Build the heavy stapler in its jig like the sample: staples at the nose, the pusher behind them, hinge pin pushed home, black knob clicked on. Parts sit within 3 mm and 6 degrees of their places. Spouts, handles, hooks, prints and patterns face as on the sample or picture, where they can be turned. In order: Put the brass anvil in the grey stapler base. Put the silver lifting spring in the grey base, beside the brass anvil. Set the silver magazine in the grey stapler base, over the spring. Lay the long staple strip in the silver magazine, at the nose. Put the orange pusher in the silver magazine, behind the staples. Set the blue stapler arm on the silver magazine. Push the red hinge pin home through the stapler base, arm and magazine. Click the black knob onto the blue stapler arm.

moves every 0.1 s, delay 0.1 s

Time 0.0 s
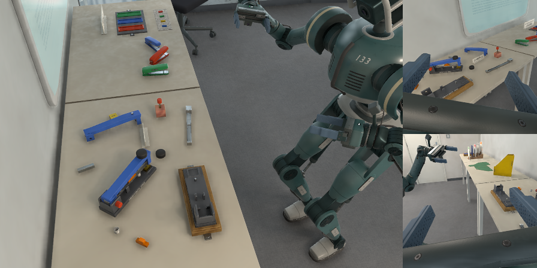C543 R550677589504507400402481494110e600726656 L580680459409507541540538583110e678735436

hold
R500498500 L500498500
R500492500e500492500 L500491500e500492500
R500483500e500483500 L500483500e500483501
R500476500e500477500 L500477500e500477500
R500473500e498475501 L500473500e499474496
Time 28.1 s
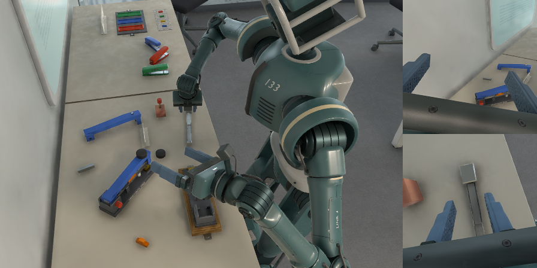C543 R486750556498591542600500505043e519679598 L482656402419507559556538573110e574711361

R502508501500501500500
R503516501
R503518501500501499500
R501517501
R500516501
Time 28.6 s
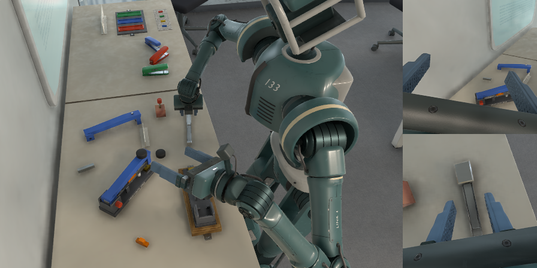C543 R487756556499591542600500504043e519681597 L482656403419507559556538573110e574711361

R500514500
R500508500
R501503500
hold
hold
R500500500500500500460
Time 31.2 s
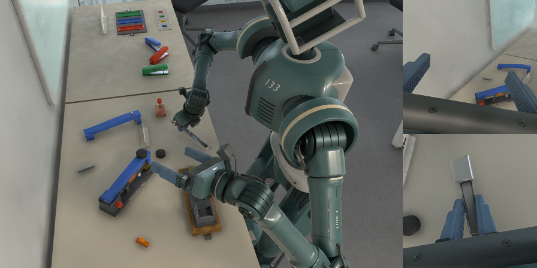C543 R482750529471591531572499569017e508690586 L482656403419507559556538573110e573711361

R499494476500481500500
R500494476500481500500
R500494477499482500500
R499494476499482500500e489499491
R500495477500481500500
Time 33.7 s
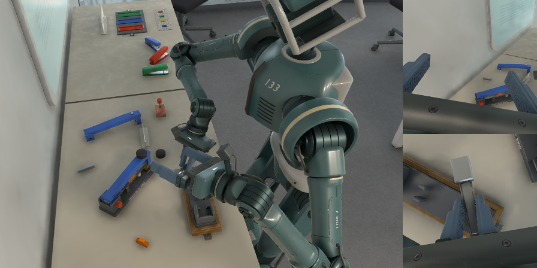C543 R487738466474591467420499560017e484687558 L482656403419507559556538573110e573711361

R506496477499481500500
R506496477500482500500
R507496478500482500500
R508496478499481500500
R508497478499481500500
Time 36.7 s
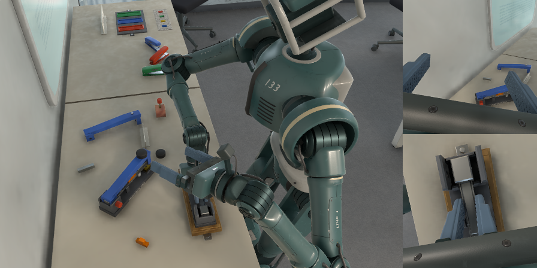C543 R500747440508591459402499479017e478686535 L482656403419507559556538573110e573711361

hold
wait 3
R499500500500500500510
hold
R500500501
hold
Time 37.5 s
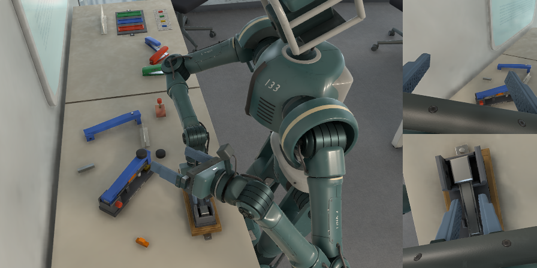C543 R500747440508591459402499479027e478686535 L482656403419507559556538573110e573711361

R500498501
R500488500
R497478501500501500509
R482476507500505500500
R464480515499509499500
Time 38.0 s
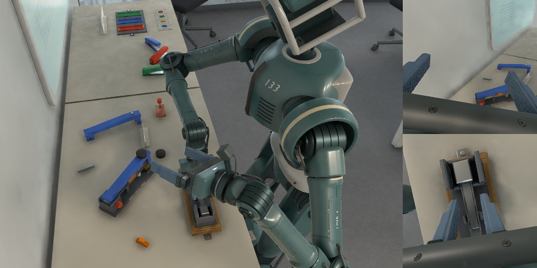C543 R499741441508591459402499480035e477684535 L482656402419507559556538573110e573711361

R453484520498513499500
R448487521497517500500
R446489521497519500500
R447491522498518500500
R446492523498519500500e504492520
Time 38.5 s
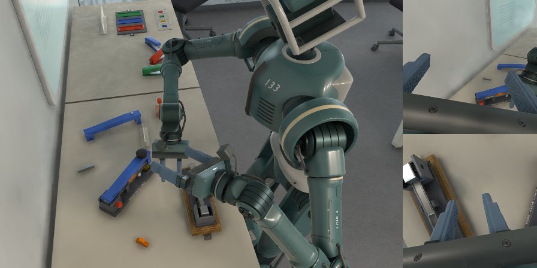C543 R473734451497589455400500508036e478678549 L482656402419507559556538573110e573711361

R446493523498519501500e504493517
R446495523498518501500e503493513
R446496523498518501500
R445497523497519501500
R445499523497519502500
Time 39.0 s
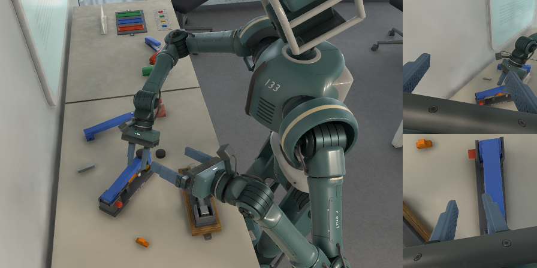C543 R445730463481587455408500540036e480675558 L482656402419507559556538573110e573711361

R446501524498519502500
R446502524498519502500
R446506524498519502500
R447510523498519502500
R449516523499519502500
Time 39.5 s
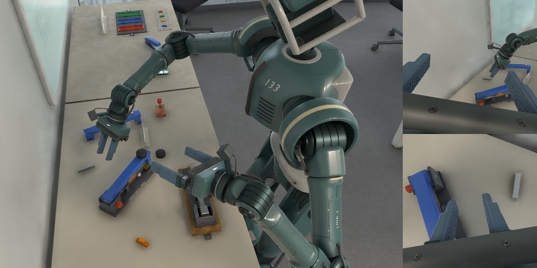C543 R416732475464584461427501569036e480676558 L482656403419507559556538573110e573711361

R452522522499518502500
R460529519499517502500
R469534514499516503500
R483533508499512502500
R493526504500507501500
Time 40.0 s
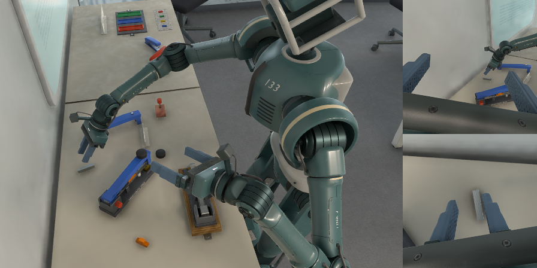C543 R395746485451582472452501588036e479682548 L482656403419507559556538573110e573711361

R498514501500503501500
R499505499
hold
hold
R500508500500498500500
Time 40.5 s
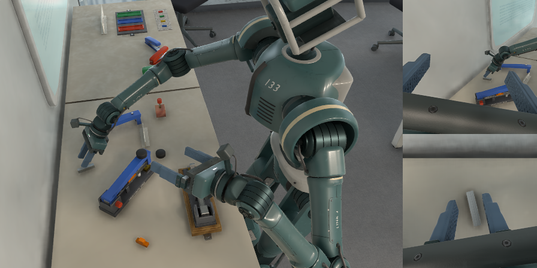C543 R394751485449582474456500590036e479685544 L482656403419507559556538573110e573711361

R500516501501496500500
R500519501
R500515499
R500509500
hold
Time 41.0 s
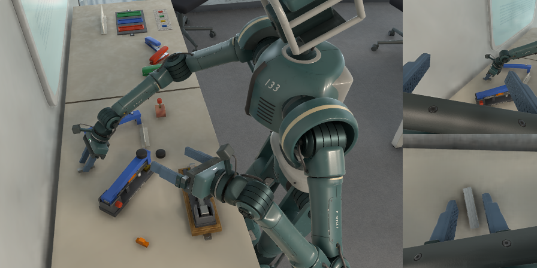C543 R394758485450582473452500588036e480688541 L482656402419507559556538573110e573711361

hold
hold
R500500500500499500464
hold
hold
hold
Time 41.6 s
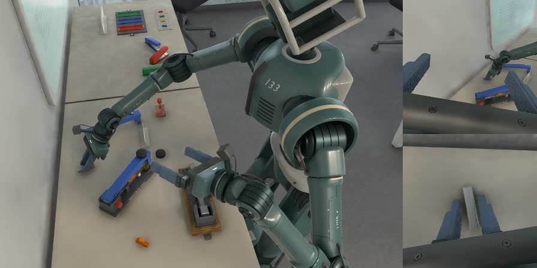C543 R394759485450582473452500588019e480689541 L482656403419507559556538573110e573711361

hold
hold
R500493500
R501482500
R507470498500497500500
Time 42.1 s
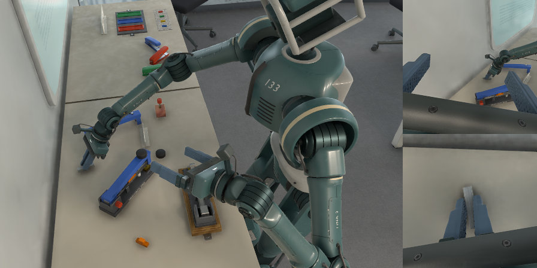C543 R394757485450582473452500588012e480688541 L482656402419507559556538573110e573711361

R518462495500491500500e500481530
R530459493500486500500e502478536
R540462491500482500500
R546468490499481499500
R550472489499481499500
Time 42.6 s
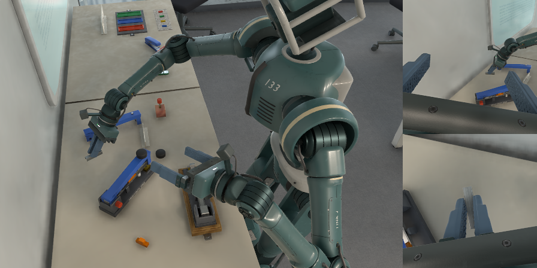C543 R408737482456582463434499575012e480679556 L482656403419507559556538573110e573711361

R552475489500481500500
R553478488500481500500
R555481488500481499500
R556484488500481499500
R557486489500481499500e507492514
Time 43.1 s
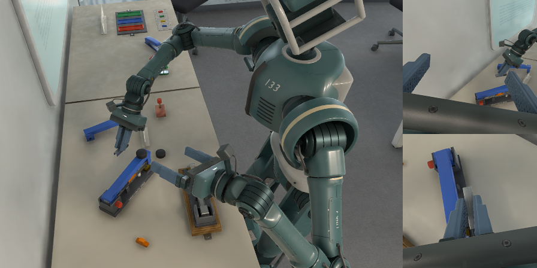C543 R436726477471582450413499550012e486674570 L482656403419507559556538573110e573711361

R557489489500481499500e506492512
R558492489500481500500
R559495489500481500500
R558499489500482499500
R558504489500481499500
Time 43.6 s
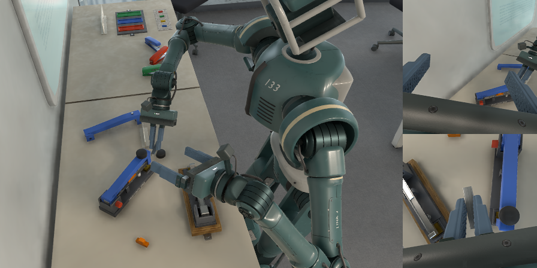C543 R463721472487582444402499522012e489672576 L482656403419507559556538573110e573711361

R556512490499481499500
R553520491499482499500e499510495
R543527493500484500500
R529532495500486500500
R516531498500490500500
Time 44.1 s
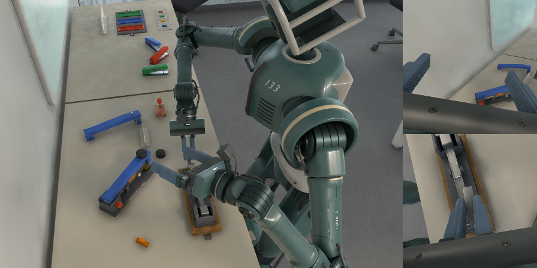C543 R492730467507582443401499486012e489676574 L482656402419507559556538573110e573711361

R506527500500495500500
R502519500500498500500
R500509500
hold
hold
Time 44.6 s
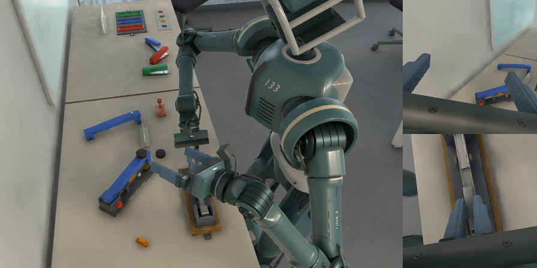C543 R495740467512582443402500479012e490682572 L482656402419507559556538573110e573711361

hold
R500501499
R500503498500500499500
R500504498
R500505499
R500506501
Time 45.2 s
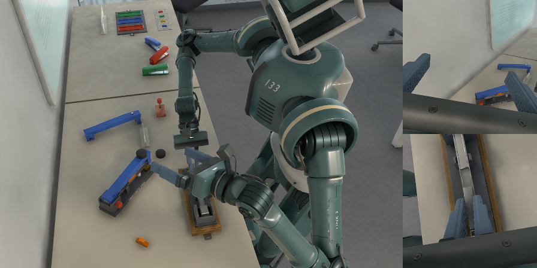C543 R495742466512582443402501479012e490683571 L482656402419507559556538573110e573711361

R500506502
R499505503
R500505502
R500505502
R500506501
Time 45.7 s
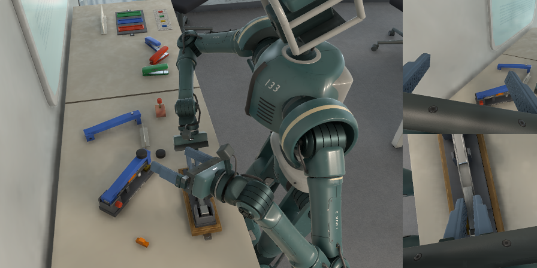C543 R494744467512581443402501479012e490684572 L482656403419507559556538573110e573711361

R500506501
R500500500
hold
hold
hold
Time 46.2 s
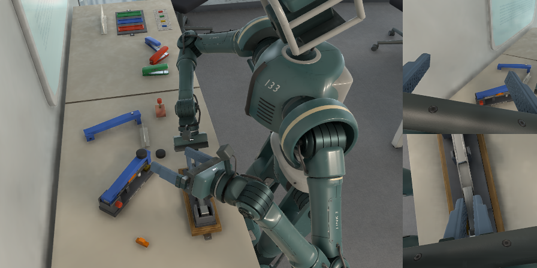C543 R494745467512581443402501479012e491684572 L482656403419507559556538573110e573711361

hold
hold
R500500500500500500510
hold
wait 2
L500500500500500500460
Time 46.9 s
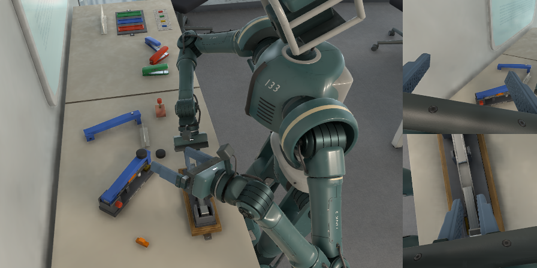C543 R494745467512581443402501479022e491684572 L482656403419507559556538573110e573711361

R500492501 L495507502500500499460
R499481501500500500533 L489518504499499497460
R488475508500503500500 L484533506499497492460
R475476517500508500500 L482546506498495487460
R464481526500513500500 L482554506497494484460
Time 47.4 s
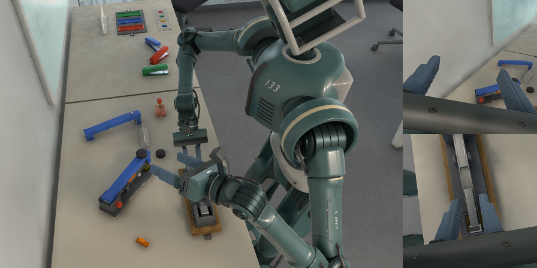C543 R493738469511582443402500481032e491681574 L478663404419511557557535574079e574711362

R458486529500516500500 L482559506497493482466
R456491531500518500500 L483560505497493481500
R456494531500518500500 L484558505496493482500
R455495533500519500500 L485559505496493482500e487508508
R455496533500518500500 L485559505497493482500e484511512
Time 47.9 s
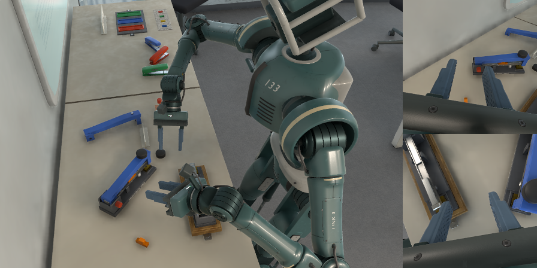C543 R474732482497582442400501506055e498674585 L469690406420537547557523579039e573712362

R456497532500518500500 L486558505497494482500e482511513
R456499532500518500500 L486558505497494482500
R456500532501518500500 L487558505497493482500
R456501533501518500500 L487558505497493482500
R456501533500518501500e500495501 L488553505497494483500
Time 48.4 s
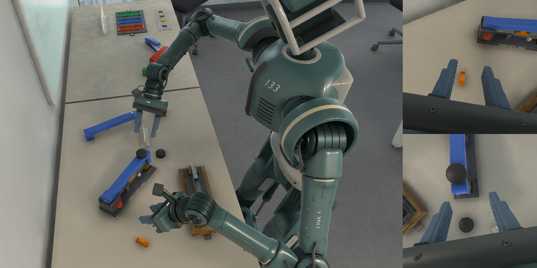C543 R448730500477582447409501541055e503671590 L460724409433566534551508586036e563718369

R456503534500518501500 L489548504497495485500
R457504533500518500500 L490537504498496489500
R457506533501518500500 L492528503498497493500
R457508533501518500500 L495517502499498496500
R458510533500519500500
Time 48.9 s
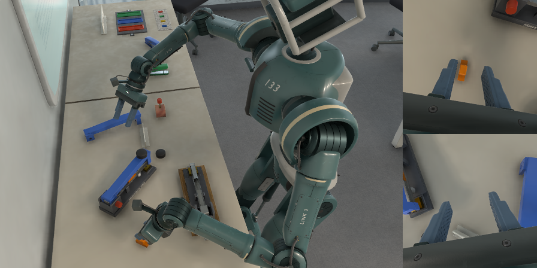C543 R425732518461582458427501569055e502670589 L454747411448581526544500590036e553721376

R461513531500518500500
R465517528501516501500
R474519520501512501500
R485520513500508500500
R494513506500504500500
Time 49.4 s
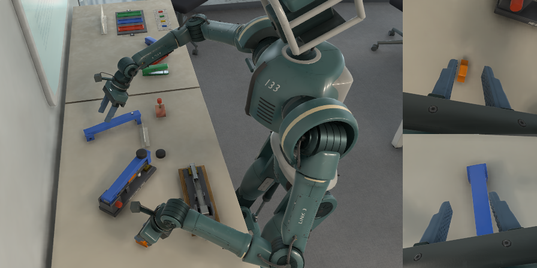C543 R406739533451582471450501587055e496674584 L454749412449582525544500590036e553721377

R498506502
hold
hold
L496508497
L494516495500501501500
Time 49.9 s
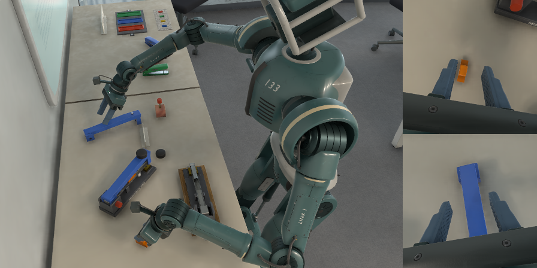C543 R404743534450582473453501589055e496676582 L454749412449582525544500590036e553721377

L495519497
L499517500
L500510501
hold
hold
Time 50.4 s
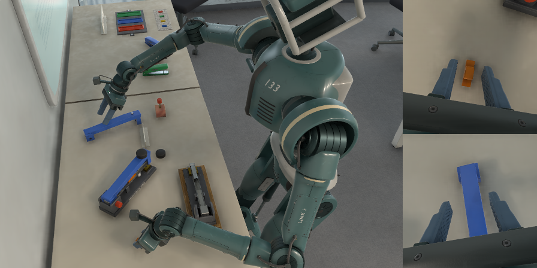C543 R404743534450582473453501588055e496676582 L452757410448582526545500589036e553722378

hold
L500500499500500500464
hold
hold
hold
hold
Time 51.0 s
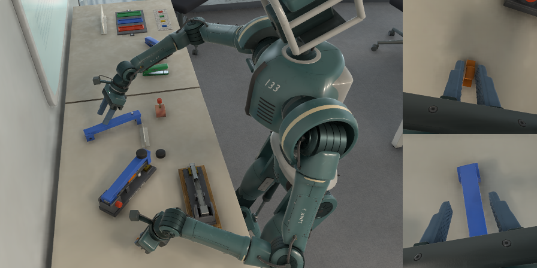C543 R404743534450582473453501588055e496676582 L452757410448582526545500589014e553722378

hold
L502495502
L504486505e500501501
L510480511500503500500e502500499
L519479521500509500500e504499496
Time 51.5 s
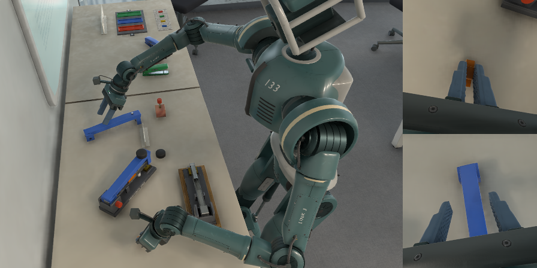C543 R404743534450582473453501588055e496676582 L453754411448582526545500590011e554722378

L525481528500515500500e505497494
L527483530500518500500
L527484530500518499500
L528484531500519499500
R500500500 L529484531501519500500
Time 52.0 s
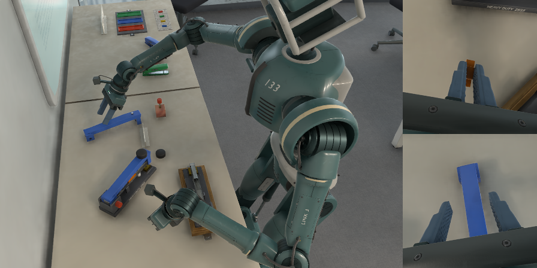C543 R404743534450582473453501588055e496676582 L465744425456582537565501576011e556721375

L529485531501519500500
L529487531500519500500
L529487531500519500500
L530488531501518500500e494503506
L530490531500518499500e493504508
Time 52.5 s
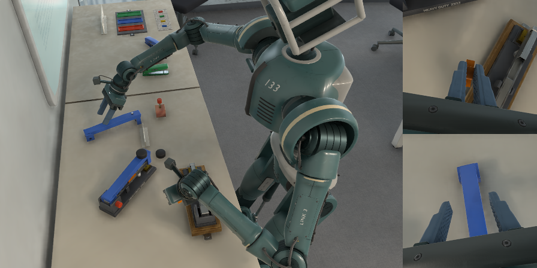C543 R404743534450582473453501588055e496676582 L481737441471582550587501549011e554719374

L529493529500518499500e492503508
L527496527500516500500
L521502522500512500500
L513508514500506500500
L506510507
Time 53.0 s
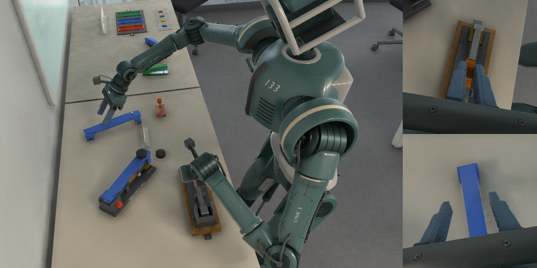C543 R404743534450582473453501588055e496676582 L494734455486582555597500524011e551721378

hold
L501502501
hold
hold
L499501499
L498501497500500499500
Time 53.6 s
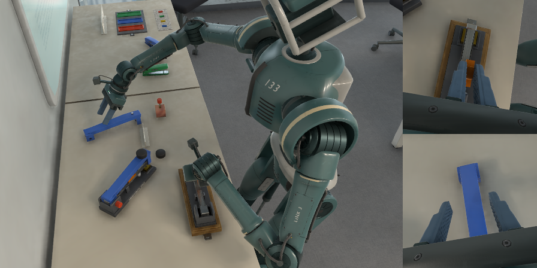C543 R404743534450582473453501588055e496676582 L497737458488582556598500521011e552722379

L497502496
L496502497
L497503498
L498504499
L500505499
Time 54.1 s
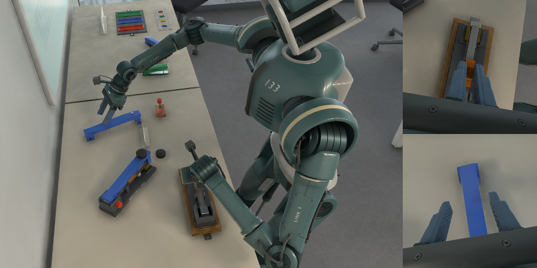C543 R404743534450582473453501588055e496676582 L495738456489582556598499521011e552722378

L500506499
L500506500
L500505501
L500504502
L500504502
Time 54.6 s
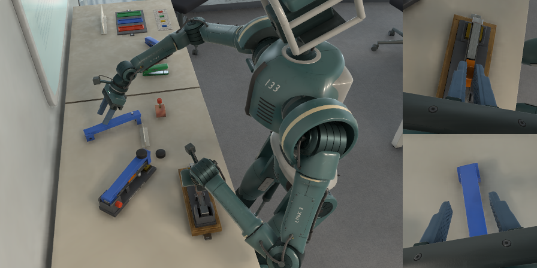C543 R404743534450582473453501588055e496676582 L495741456489582556598499521011e553722378

L500505501500500499500
L500505501
L499505500
L500505500
L500506500
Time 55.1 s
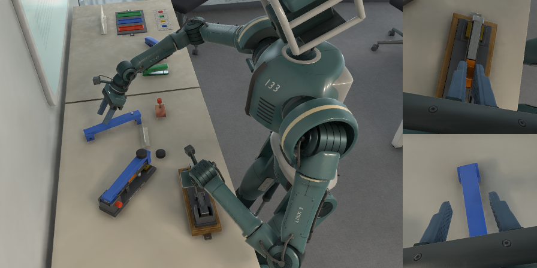C543 R404743534450582473453501588055e496676582 L495743457490582556598498521011e554722379

L500500500500500500500
hold
hold
hold
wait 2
L500500500499500500510
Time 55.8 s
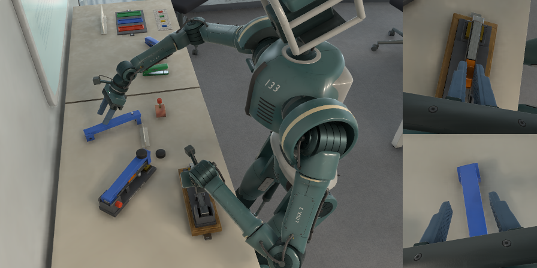C543 R404743534450582473453501588055e496676582 L495743457489582556598499521011e554722379

hold
hold
hold
hold
L500491498
L499481495
